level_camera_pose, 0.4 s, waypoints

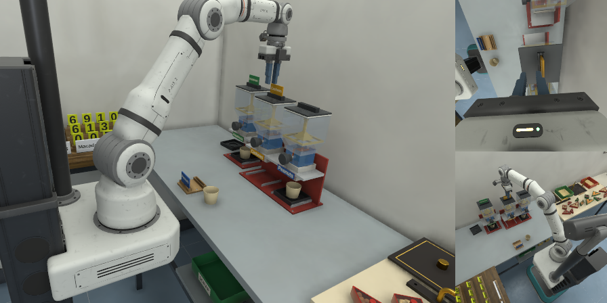R 173 174 1139, 0 100 0, 86 0 52, 20. Base. Camera 585, 3 38 93, 100 -7 0
R543543535500600500586500552020 B500500500

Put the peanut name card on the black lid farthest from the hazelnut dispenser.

R513565524500600500586500552028
